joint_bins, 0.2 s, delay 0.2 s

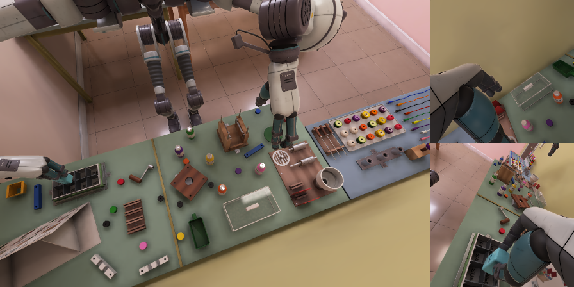R joints 119 81 -86 99 123 -72 -70, 636 -463 123, 1 1 -100, 15 99 1, 12, tips 22 36 153, 23 82 154, 9 56 78. L joints 110 55 -51 118 63 -97 52, 724 238 300, 0 0 -100, -100 0 0, 119, tips 22 14 152, 30 -130 154, 6 -130 154. Torso joints 292. Base. Camera 957 14 767, -41 12 -91, 27 96 0

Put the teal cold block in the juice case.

132 128 121 122 130 119 112 0 128 128 128 128 128 128 128 128 128 128 128 128 128 128 128 128 255 128 128 128 128 128 128 128 128 128 127 128 128 128
